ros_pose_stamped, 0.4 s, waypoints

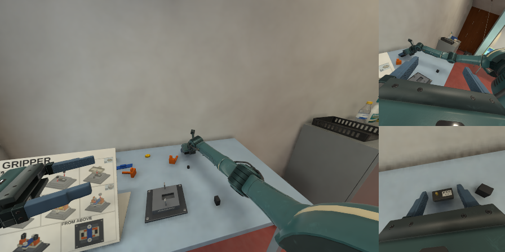R 753 -381 829, 73 -13 -67, -17 -99 0, 72. L 400 49 1110, 9 -99 -7, -99 -9 12, 110. Base. Camera 111 -44 1306, 81 -44 -39, -48 -88 0
right_pose: {position: {x: 0.7534, y: -0.3810, z: 0.8295}, orientation: {x: 0.910, y: -0.078, z: 0.406, w: 0.037}}
right_gripper: {position: 0.0721}
left_pose: {position: {x: 0.3999, y: 0.0491, z: 1.1097}, orientation: {x: 0.567, y: -0.461, z: 0.474, w: 0.490}}
left_gripper: {position: 0.1100}
base: {forward: 0.0000, left: 0.0000, turn_left: 0.000}

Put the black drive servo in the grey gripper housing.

right_pose: {position: {x: 0.7534, y: -0.3809, z: 0.8297}, orientation: {x: 0.911, y: -0.079, z: 0.403, w: 0.035}}
right_gripper: {position: 0.0191}
left_pose: {position: {x: 0.4000, y: 0.0491, z: 1.1097}, orientation: {x: 0.567, y: -0.461, z: 0.474, w: 0.491}}
base: {forward: 0.0001, left: 0.0002, turn_left: 0.000}
